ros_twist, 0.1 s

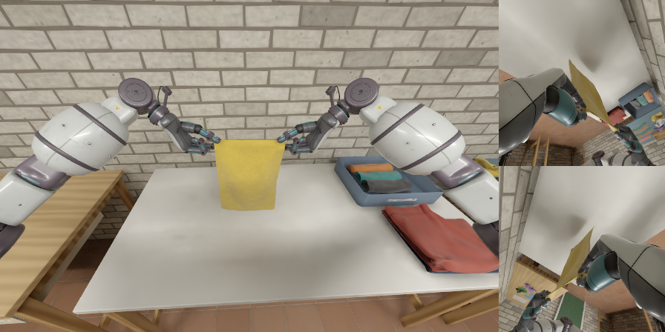R 691 -111 1200, -12 98 -14, 2 -14 -99, 0, tips 20 47 153, 25 69 154, 9 55 81. L 689 113 1200, -12 -98 -14, -2 -14 99, 0, tips 19 -47 153, 25 -67 155, 9 -56 80. Base. Head 0 38. Camera 174 0 1504, 79 0 -62, 0 -100 0

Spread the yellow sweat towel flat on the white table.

right_twist: {linear: {x: -0.003, y: 0.001, z: -0.017}, angular: {x: 0.12, y: 0.91, z: -0.15}}
right_gripper: {position: 0.000}
right_thumb: {thumb_x: 0.000, thumb_y: 0.000, thumb_z: 0.000}
right_index: {index_x: 0.000, index_y: 0.000, index_z: 0.000}
right_middle: {middle_x: 0.000, middle_y: 0.000, middle_z: 0.000}
left_twist: {linear: {x: 0.001, y: -0.001, z: -0.006}, angular: {x: -0.11, y: 0.97, z: 0.15}}
left_gripper: {position: 0.000}
left_thumb: {thumb_x: 0.000, thumb_y: 0.000, thumb_z: 0.000}
left_index: {index_x: 0.000, index_y: 0.000, index_z: 0.000}
left_middle: {middle_x: 0.000, middle_y: 0.000, middle_z: 0.000}
cmd_vel: {linear: {x: 0.000, y: 0.000}, angular: {z: 0.00}}
head: {pan: 0.00, tilt: 0.00}
